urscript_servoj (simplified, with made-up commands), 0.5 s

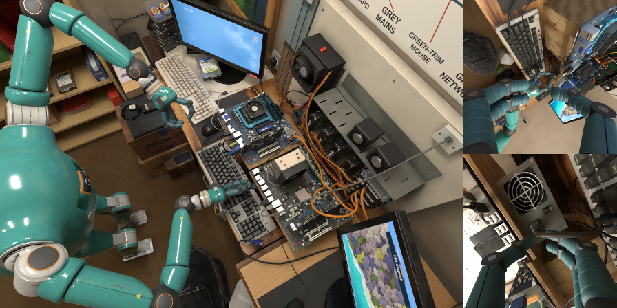R joints 79 56 -68 107 -22 -69 -54, 691 -162 892, 100 0 -6, -5 45 -89, 21, tips 0 -20 146, 12 18 146, -12 18 147. L joints 167 74 -146 117 164 -12 171, 553 107 1002, 43 -64 -63, 81 -4 59, 30, tips 0 24 130, 12 -23 131, -12 -23 131. Torso joints 383. Base. Camera 530 -395 1776, 16 38 -91, 94 -34 2
right: servoj([1.3755, 0.9797, -1.1953, 1.8675, -0.3805, -1.2002, -0.9461])
right: rq_move(213)
right: set_thumb([0.000, -0.020, 0.146])
right: set_index([0.012, 0.018, 0.146])
right: set_middle([-0.012, 0.018, 0.147])
left: servoj([2.9063, 1.2940, -2.5563, 2.0345, 2.8550, -0.2021, 2.9917])
left: rq_move(195)
left: set_thumb([0.000, 0.024, 0.130])
left: set_index([0.012, -0.023, 0.131])
left: set_middle([-0.012, -0.023, 0.131])
set_torso([0.383])
set_base([0.000, 0.000, 0.0000])

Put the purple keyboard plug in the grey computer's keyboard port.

right: servoj([1.3597, 0.9881, -1.1949, 1.9139, -0.3895, -1.2338, -0.9528])
right: set_index([0.012, 0.018, 0.147])
left: set_index([0.012, -0.022, 0.131])
set_base([0.000, 0.000, 0.0002])
